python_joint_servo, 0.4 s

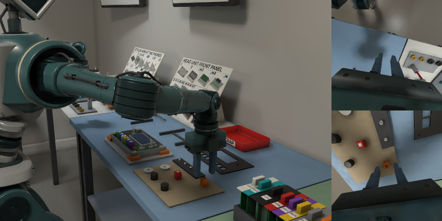R joints 84 86 -98 104 -94 76 -57, 376 -462 53, 0 0 -100, 97 -25 0, 38. L joints 83 74 -82 112 89 -92 27, 401 353 130, -1 0 -100, 19 98 0, 23. Torso joints 384. Base. Camera -311 -1129 507, 61 75 -27, 78 -63 0
right.servo_j([1.467, 1.494, -1.710, 1.809, -1.635, 1.335, -0.994])
right.gripper.move(0.038)
left.servo_j([1.446, 1.294, -1.430, 1.956, 1.552, -1.607, 0.467])
left.gripper.move(0.023)
torso.move(0.384)
base.move(0.000, 0.000, 0.000)

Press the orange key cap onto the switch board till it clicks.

right.servo_j([1.424, 1.480, -1.732, 1.789, -1.648, 1.270, -0.997])
right.gripper.move(0.027)
